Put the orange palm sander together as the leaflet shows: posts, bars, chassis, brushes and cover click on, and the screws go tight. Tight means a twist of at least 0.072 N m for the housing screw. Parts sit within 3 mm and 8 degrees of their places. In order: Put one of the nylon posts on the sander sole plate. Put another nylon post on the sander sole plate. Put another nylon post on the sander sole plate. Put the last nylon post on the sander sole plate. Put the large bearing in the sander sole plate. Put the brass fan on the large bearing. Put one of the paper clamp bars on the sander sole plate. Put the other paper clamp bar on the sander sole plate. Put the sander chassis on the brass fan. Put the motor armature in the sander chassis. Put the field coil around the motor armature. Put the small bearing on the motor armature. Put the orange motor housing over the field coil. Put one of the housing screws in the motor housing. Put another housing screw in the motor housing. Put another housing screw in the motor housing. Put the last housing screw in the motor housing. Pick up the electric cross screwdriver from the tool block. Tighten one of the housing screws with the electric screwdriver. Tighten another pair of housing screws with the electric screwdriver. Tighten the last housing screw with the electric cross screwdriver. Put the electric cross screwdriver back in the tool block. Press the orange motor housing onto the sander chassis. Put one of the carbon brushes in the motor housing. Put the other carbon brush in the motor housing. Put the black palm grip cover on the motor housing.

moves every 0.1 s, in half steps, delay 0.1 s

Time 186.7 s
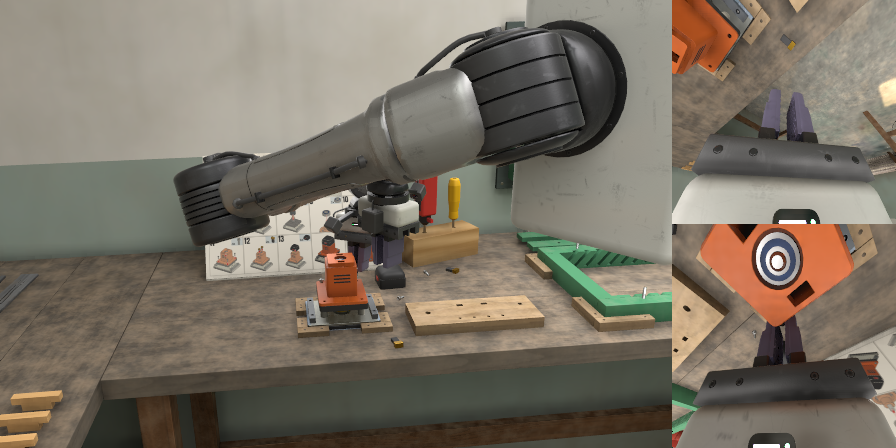C519 R506622532493599485409500542008e579535546 L517599486500600500567500426012e460552428

hold
hold
R500502500
R498504501499500498500
R498508501
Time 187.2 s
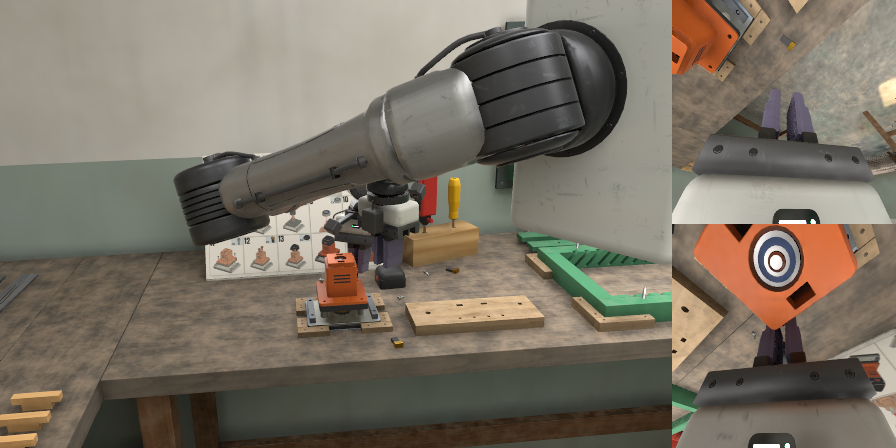C519 R506622532493599485409500542008e579536546 L517599486500600500567500426012e460552428

R500510500
R502508499
hold
hold
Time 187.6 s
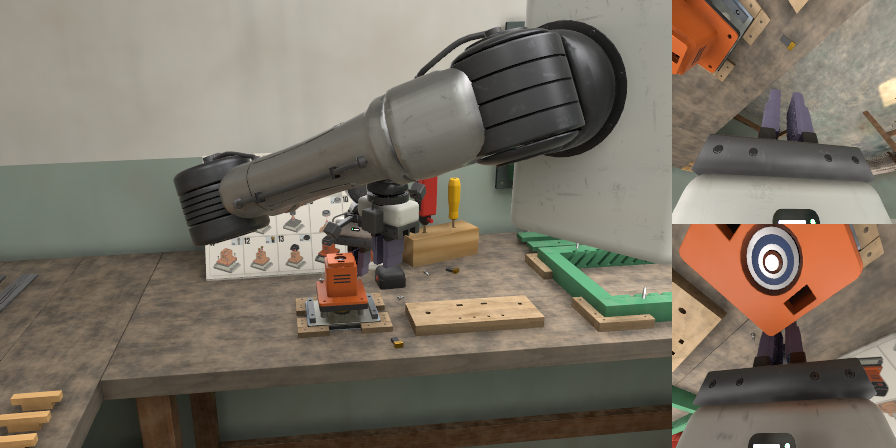C519 R506624532494599485409501542008e579537545 L517599486500600500567500426012e460552428

hold
R500508500
R498514501
hold
R500506500
